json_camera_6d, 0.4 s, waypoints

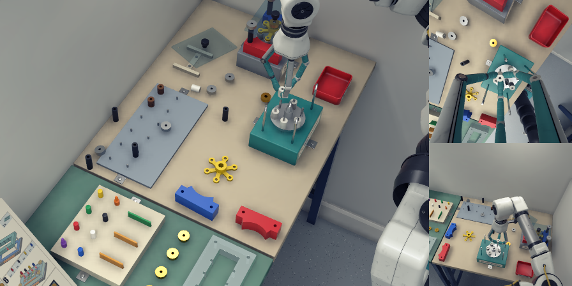R 168 -130 1754, -4 60 80, 87 42 -27, 11, tips 0 -13 198, 10 6 199, -10 6 199. Base. Camera 1439, 4 -60 -80
{"arm": {"position": [0.168, -0.130, 1.754], "rotation": [0.498, -0.677, 0.542, 0.866, 0.420, -0.272], "gripper": 0.011, "thumb": [0.000, -0.013, 0.198], "index": [0.010, 0.006, 0.199], "middle": [-0.010, 0.006, 0.199]}, "base": [0.000, 0.000, 0.000]}

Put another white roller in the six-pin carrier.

{"arm": {"position": [0.169, -0.125, 1.760], "rotation": [0.479, -0.692, 0.541, 0.878, 0.397, -0.269], "gripper": 0.000, "thumb": [0.000, -0.001, 0.194], "index": [-0.005, -0.004, 0.193], "middle": [0.005, -0.005, 0.192]}, "base": [0.000, 0.000, 0.000]}
